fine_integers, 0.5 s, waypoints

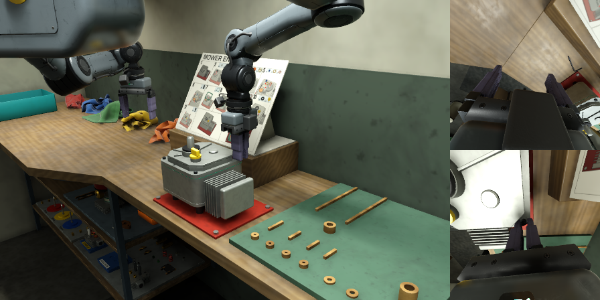R 431 -182 145, -1 0 -100, 93 -37 -1, 12. L 590 229 193, 0 0 -100, 0 -100 0, 94. Base. Camera -513 -499 521, 88 34 -34, 34 -94 -4
43070,-18211,14477,-26003,-17582,85,1205,59023,22914,19255,31412,-7,-5,9400,0,0,0

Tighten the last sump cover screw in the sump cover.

43309,-18236,14479,-23940,-20342,97,1205,59015,22936,19253,31414,-10,-3,9400,-8,-14,-3
